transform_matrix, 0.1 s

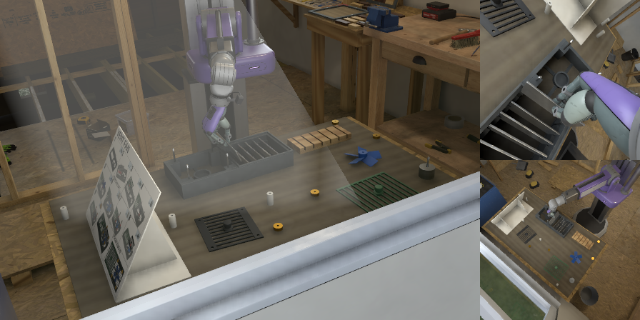R 618 -138 119, -14 40 -90, 17 -89 -42, 0, tips 15 39 122, 24 53 121, 7 53 123, -8 28 64, -17 31 56. Base. Camera 2099 -446 870, -85 20 -48, 27 96 -7
matrix: 0.976 0.169 -0.139 0.618 0.212 -0.891 0.402 -0.138 -0.056 -0.422 -0.905 0.119; gripper: 0.000; thumb: 0.015 0.039 0.122; index: 0.024 0.053 0.121; middle: 0.007 0.053 0.123; ring: -0.008 0.028 0.064; little: -0.017 0.031 0.056
base: 0.000 0.000 0.000

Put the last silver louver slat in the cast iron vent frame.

matrix: 0.976 0.168 -0.137 0.618 0.210 -0.892 0.400 -0.137 -0.055 -0.419 -0.906 0.115; thumb: 0.018 0.062 0.111; index: 0.021 0.045 0.118; middle: 0.005 0.039 0.115; little: -0.016 0.031 0.058
